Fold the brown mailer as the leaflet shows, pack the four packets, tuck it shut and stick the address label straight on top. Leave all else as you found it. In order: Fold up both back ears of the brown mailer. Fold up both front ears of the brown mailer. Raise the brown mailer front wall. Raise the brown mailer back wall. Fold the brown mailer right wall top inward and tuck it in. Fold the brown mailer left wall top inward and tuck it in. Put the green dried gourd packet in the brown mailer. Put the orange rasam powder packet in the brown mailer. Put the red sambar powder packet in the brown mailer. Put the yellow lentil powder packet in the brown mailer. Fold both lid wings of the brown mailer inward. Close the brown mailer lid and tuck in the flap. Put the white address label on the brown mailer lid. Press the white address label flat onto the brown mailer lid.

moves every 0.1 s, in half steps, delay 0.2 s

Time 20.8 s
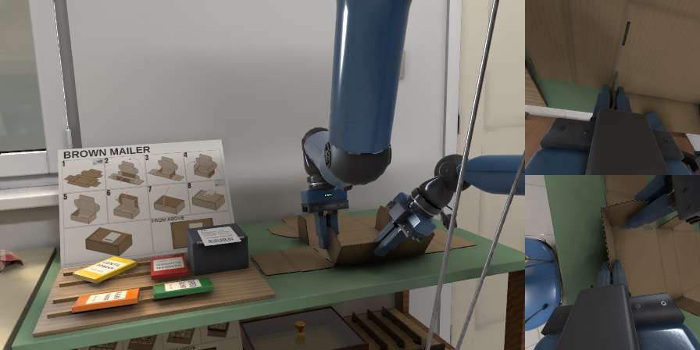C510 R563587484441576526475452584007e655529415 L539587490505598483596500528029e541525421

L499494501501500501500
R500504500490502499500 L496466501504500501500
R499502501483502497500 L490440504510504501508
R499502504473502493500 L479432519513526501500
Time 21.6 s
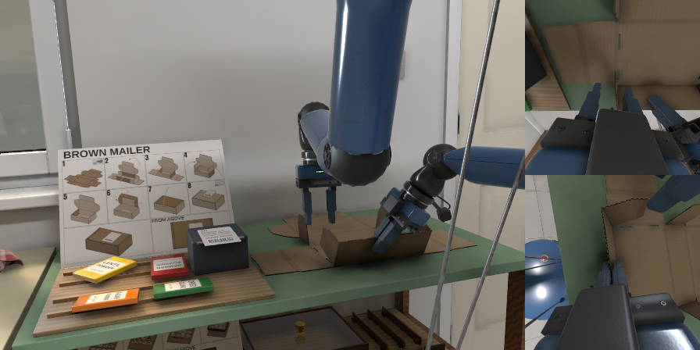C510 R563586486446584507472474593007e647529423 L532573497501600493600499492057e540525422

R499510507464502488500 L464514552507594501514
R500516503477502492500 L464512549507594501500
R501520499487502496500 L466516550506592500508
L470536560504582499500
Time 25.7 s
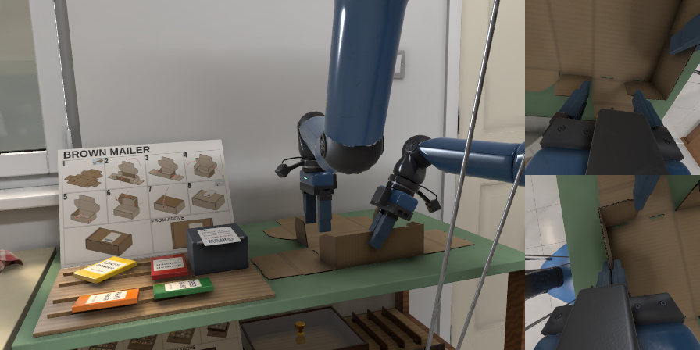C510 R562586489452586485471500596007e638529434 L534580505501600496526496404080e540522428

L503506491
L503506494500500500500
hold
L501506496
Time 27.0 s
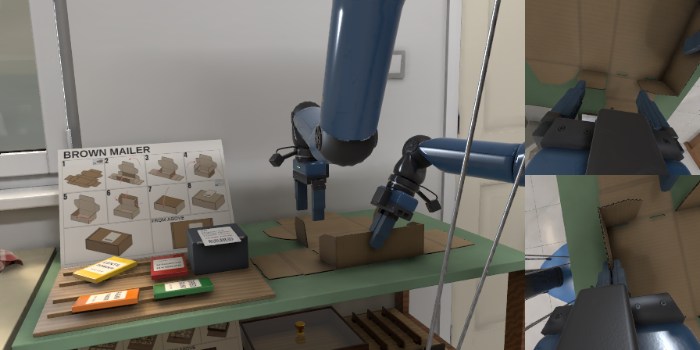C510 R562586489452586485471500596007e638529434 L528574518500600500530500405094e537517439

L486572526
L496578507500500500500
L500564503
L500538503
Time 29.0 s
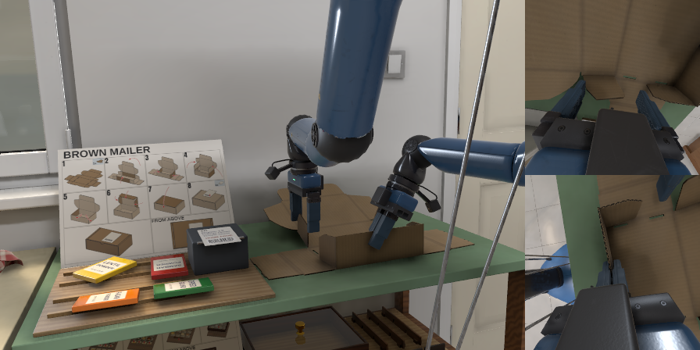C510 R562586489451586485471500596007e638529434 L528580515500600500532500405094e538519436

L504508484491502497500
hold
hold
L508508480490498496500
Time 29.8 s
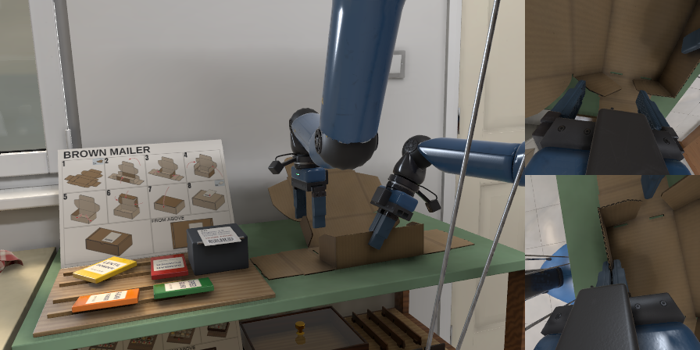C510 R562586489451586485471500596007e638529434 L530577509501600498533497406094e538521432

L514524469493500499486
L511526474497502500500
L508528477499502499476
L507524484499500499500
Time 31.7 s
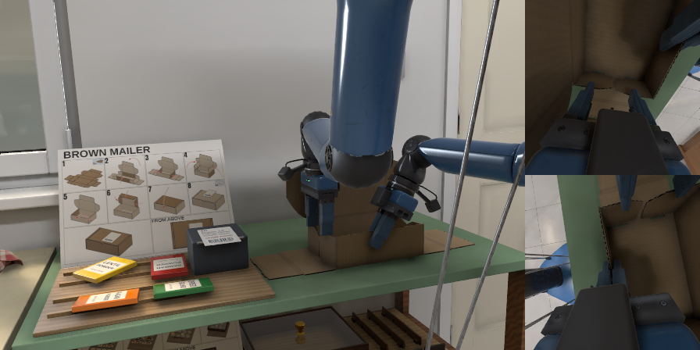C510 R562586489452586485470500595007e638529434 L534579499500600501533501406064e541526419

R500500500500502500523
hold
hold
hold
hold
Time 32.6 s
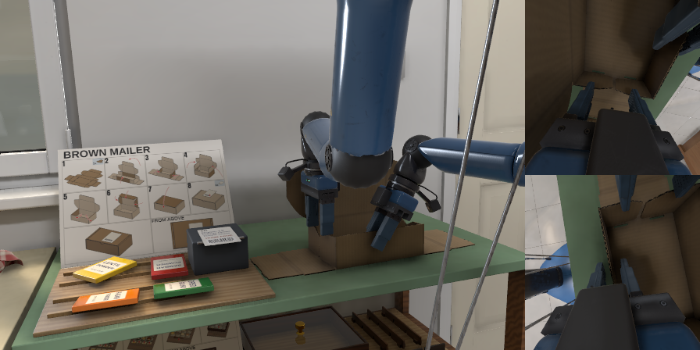C510 R562586489452586485471500596030e639529434 L534579499500600501533501406064e541526419

R560442519494516500497
R581432528490532502491
R598448536482554502500
R608468543476572502493
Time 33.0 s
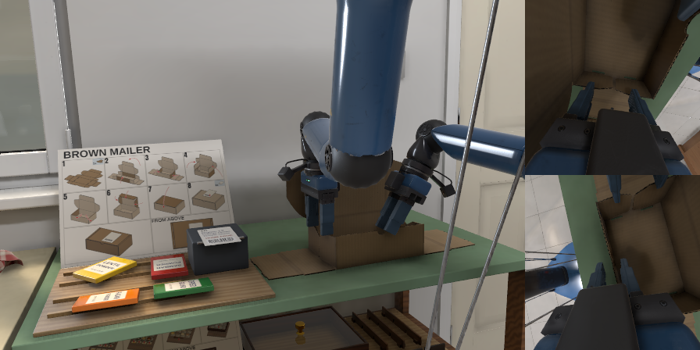C510 R572576492450586487480504598028e641529432 L534579499500600501533501406064e541526419

R614482549472576500500
R614494555469574501495
R609508560465570499500
R602522568459562499500
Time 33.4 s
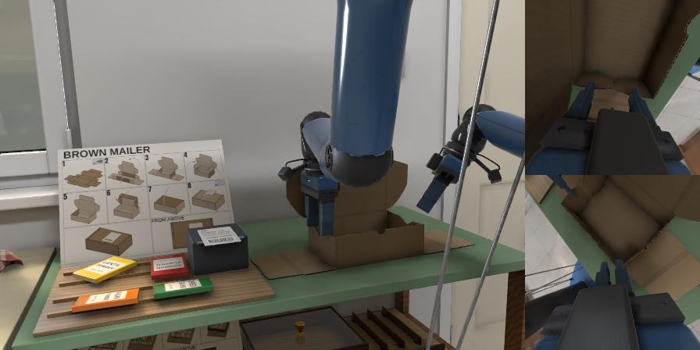C510 R596569501445584499531522593008e646530425 L535579499500600501533501406064e541526419

R592538575453550499500
R581548578450540499492
R568550574453532499500
R559548568459526499500
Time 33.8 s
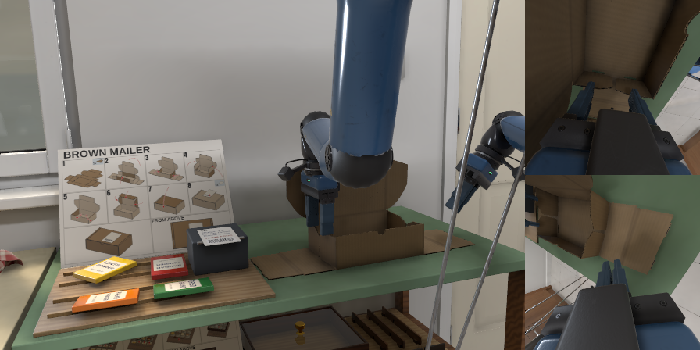C510 R620576517443582493566550556000e648528442 L535579499500600501533501406064e541526419

R549542559463520501500
R540534547470518502500
R526522531482512499500
R512508511
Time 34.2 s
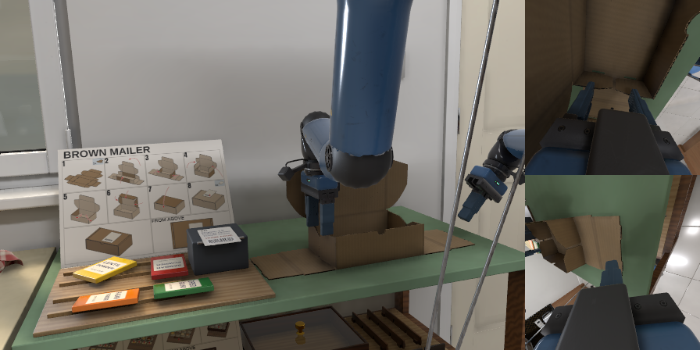C510 R630585529440577481571563531000e652522461 L535579499500600501533501406064e541526419

R501502501
hold
R499500501
hold
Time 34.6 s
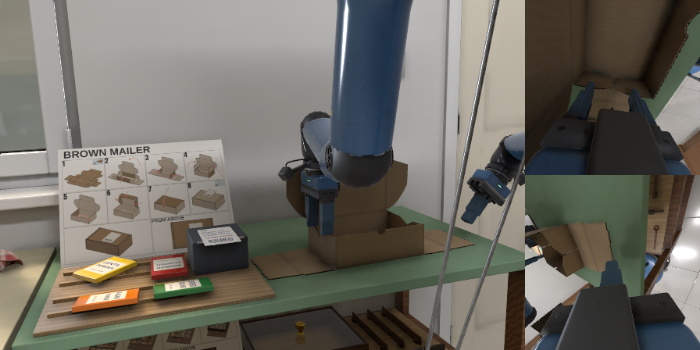C510 R633587531439577479573564525000e655517469 L535579499500600501533501406064e541526419

hold
R500500503
hold
R499500501
hold
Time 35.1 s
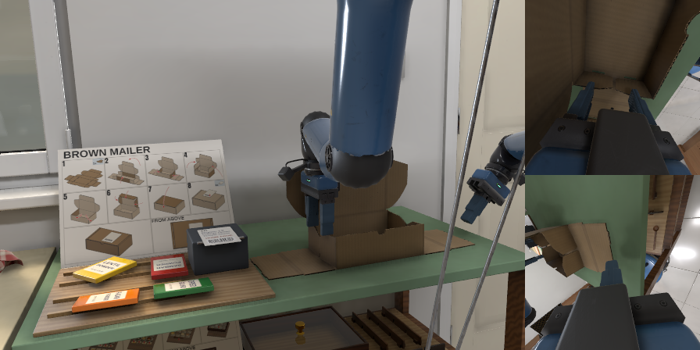C510 R633587532439577479573564525000e655517469 L535579499500600501533501406064e541526419

hold
R497516497 L498514493500500494500
R497530494500502500500 L496514493501500490500
R494530494 L493514493503500489500
R493522496 L491514492504500487500
R489514497 L491514492503500489500
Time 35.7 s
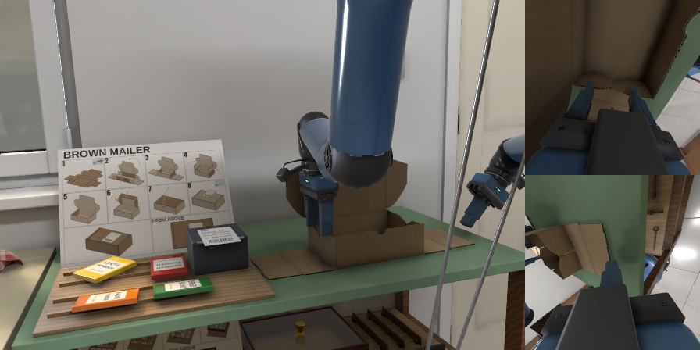C510 R632590531439577479573564525000e654517469 L534579499504600502533501406064e540526418

R483508495
R473504491 L497516494499500499500
R464500488
R470486491501502501500 L501514496497500506500
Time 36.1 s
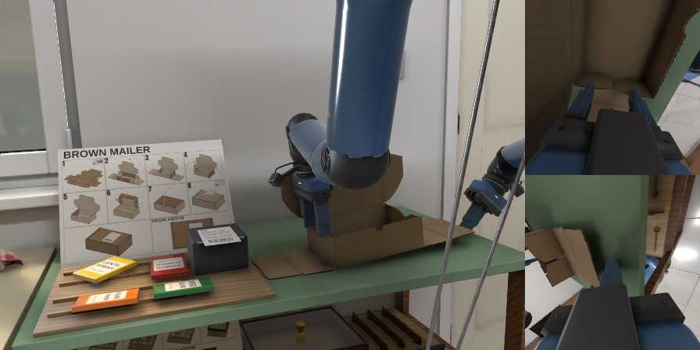C510 R629593530439577480573564524000e653518468 L533579498511599505533501406064e539526417

R480470495506504503514 L506512497495500511500
R483458495511508500510 L507512498493500513500
R477452492516512498532 L508510497493500513500
R470448488518514498500 L504508496496500510500
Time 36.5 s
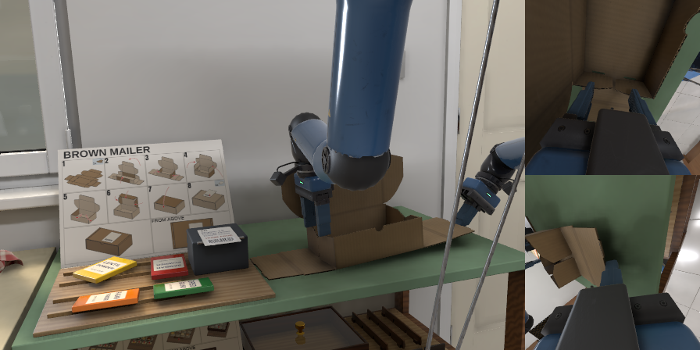C510 R624589528438577484573564525000e650522460 L534579499506600503533501406065e540526418

R462448485520514500540 L501506496497500506500
R453454482518514501500
R446462481517512503540 L501504499497500500500
R442470480513508501531
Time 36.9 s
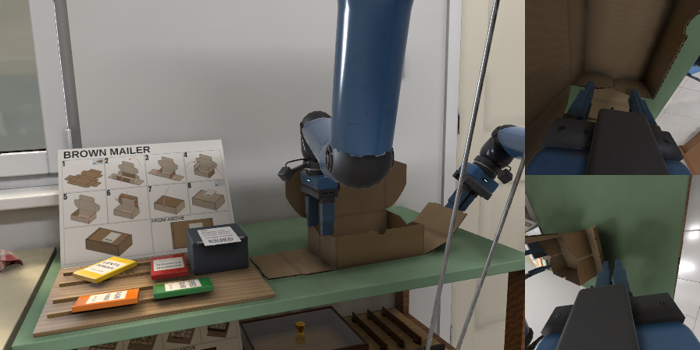C510 R617578526439579501577558526023e647527444 L535579498500600501533501406065e541526418

R437480478508506500519
R433490477508504500500
R432502476509506503500
R435514484513510507500
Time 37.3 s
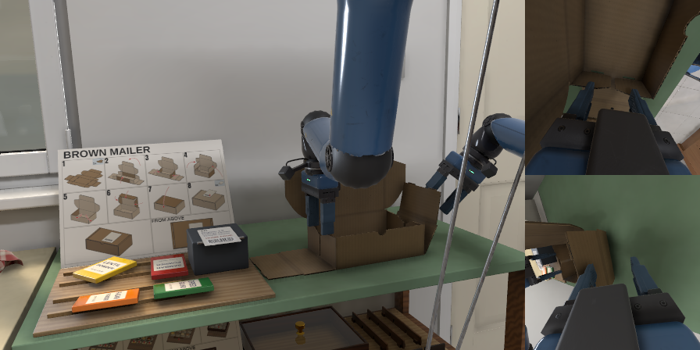C510 R604572522440579512579556526064e645529434 L535579498500600500533500406065e541526419

R441524495520514505494
R446530501530518501500
R450534499535518492486
R466532498529510478500
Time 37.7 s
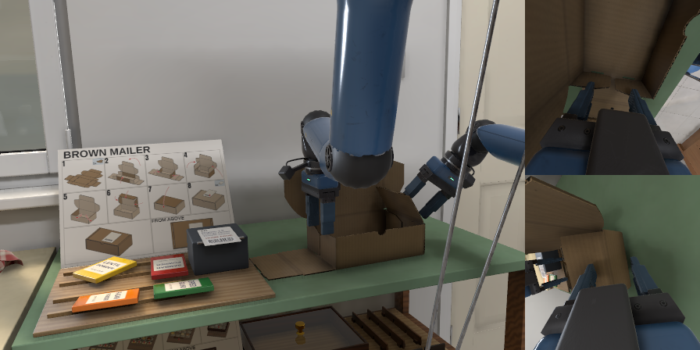C510 R591575519440575527580555526064e646529424 L535578498500600500533500406064e541526419

R483532497521504467481
R496534501516500463500
R503534503513500460493
R509536503512500462500
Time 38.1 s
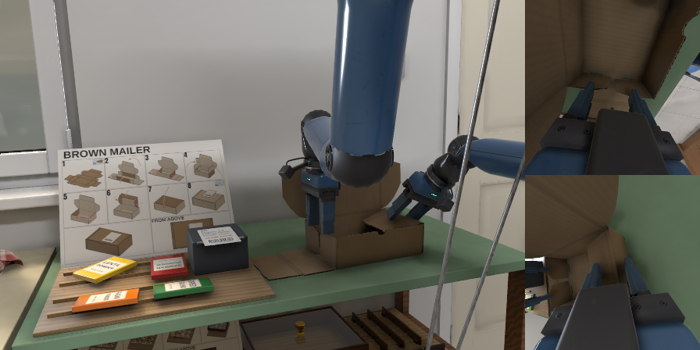C510 R585581519453576545588537530042e648529421 L535578498500600500533500406064e541526419

R509536503513500463500
R507530504512500464500
R507522504511500469500
R514510505508500474500
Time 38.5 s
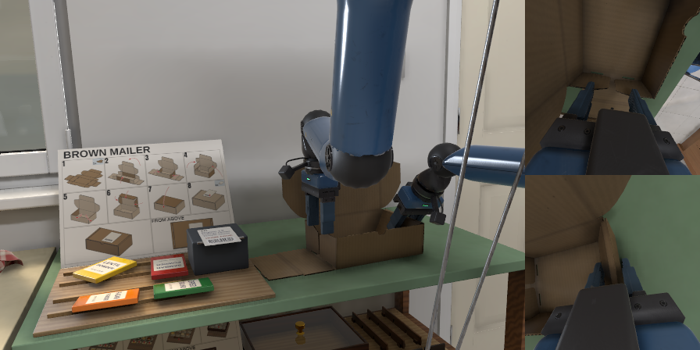C510 R585588519475581553594508532035e646530424 L535578498500600500533500406064e541526419

R521506507505502480464
R519504507501502487500
R511506505
hold
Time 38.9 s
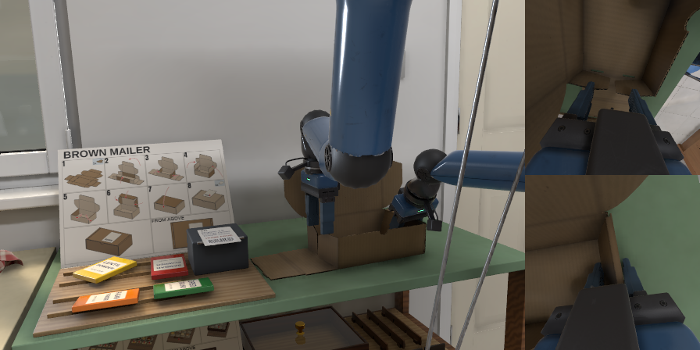C510 R587589520490581558594489532037e645529426 L535578498500600500533500406064e541526419

hold
hold
hold
R499510501499502499497
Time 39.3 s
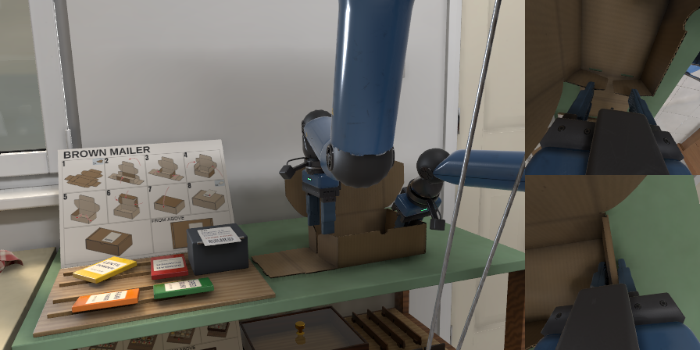C510 R589589520489581558594490533016e645529425 L535578498500600500533500406064e541526419

R497512500496502507500
R497516500496502507497
R499520501497502503497
R499524501497502500497
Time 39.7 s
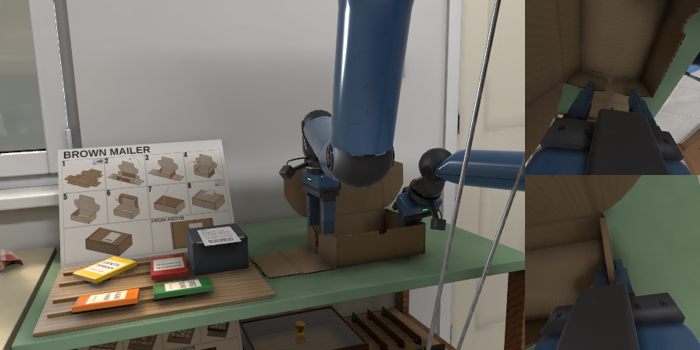C510 R588589520485581556594494533014e645529425 L535578498500600500533500406064e541526419

R499518501
R500516503
R500516503
hold
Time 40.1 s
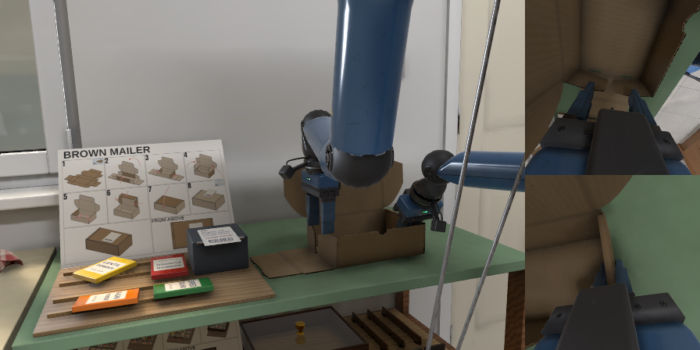C510 R588591520483582555595498533014e645529425 L535578498500600500533500406064e541526419

hold
R499508501499502501490 L506510503
R499502501499502504500 L510506504
R499500501 L504480501501496499500
L489450495504484496480
R499500501501500501500 L456442477513456487500
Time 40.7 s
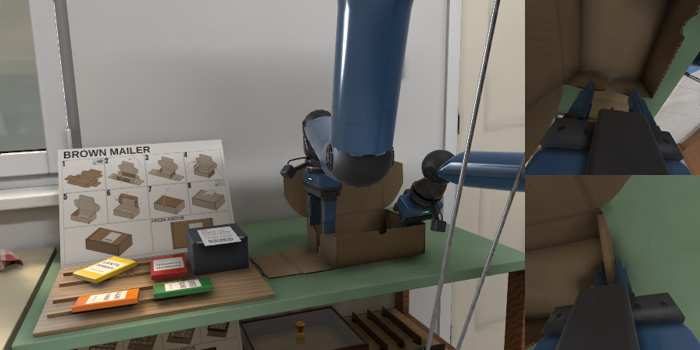C510 R588591520482582554595499532014e645530425 L536578498500600500533500406063e541526419

R500500500500500503500 L426452459518428478462
R500500500499500507500 L411466453517414474500
R501500501497500511500 L410478458514410471460
R503500503495500517500 L413496466505410469472
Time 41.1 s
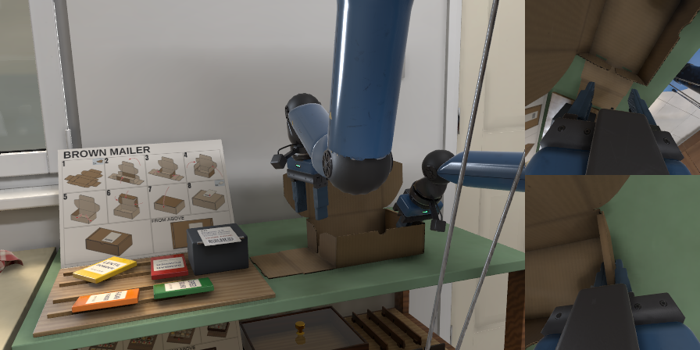C510 R588591520481582554595501532013e646530425 L527567494508599510561503421056e539527412

R506500503492500523500 L419514475495412465480
R506500503493500524500 L426532484488416461500
R503500503493500521500 L433542488484422459495
R503500503495500517500 L446538492485436466500
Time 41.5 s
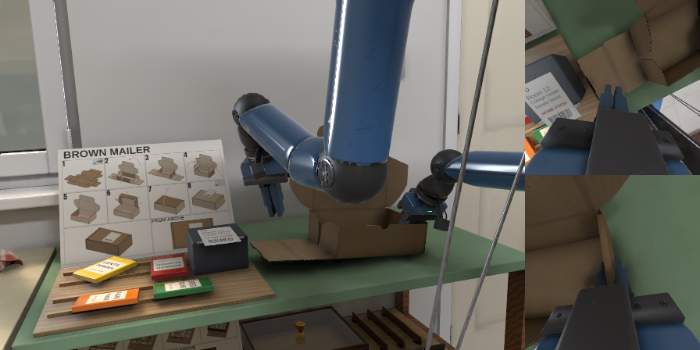C510 R589591520471582550594513532013e647530423 L508566487520595523596485477005e535528406

R501498501497500511500 L460526495488454475500
R501500499499500507500 L480514498494476486500
L496504499499492496500
hold
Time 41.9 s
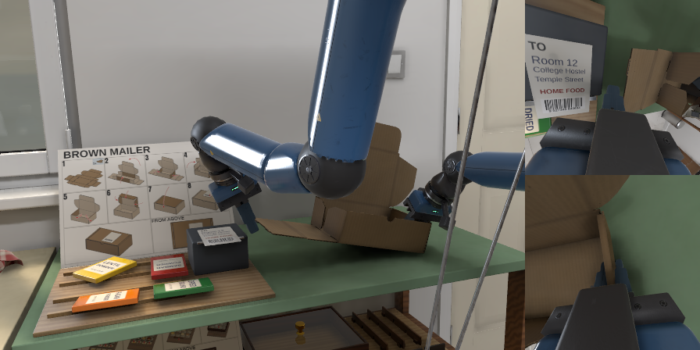C510 R589591521461579547591527531013e647530422 L496574485534591526587460528000e528527410

R500500500
hold
hold
L499498499
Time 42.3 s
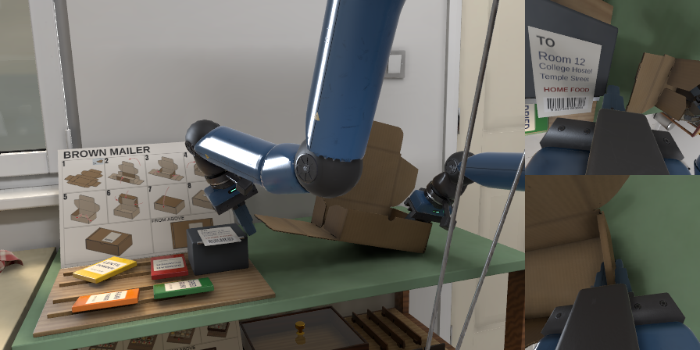C510 R589591520460579547591527531013e647530422 L496574485534590526586459529000e528527410

R500500497 L500498497
hold
hold
hold
L526504508
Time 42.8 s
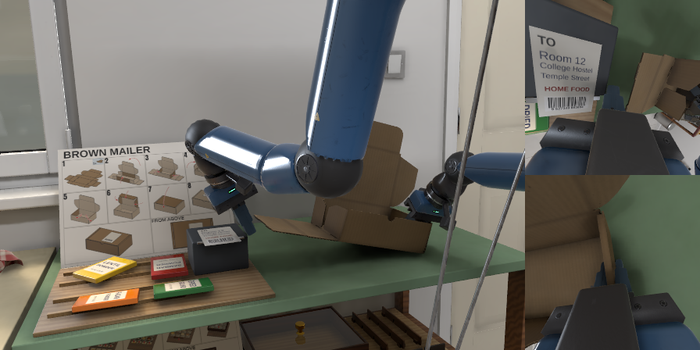C510 R589591520460579547591527531013e647530422 L496574485534590526587459529000e528527410

L547508518
R500500500503500494500 L537508513503500494500
R497500500505500489500 L517504505505500489500
R493500499508500483500 L509506503508498483500
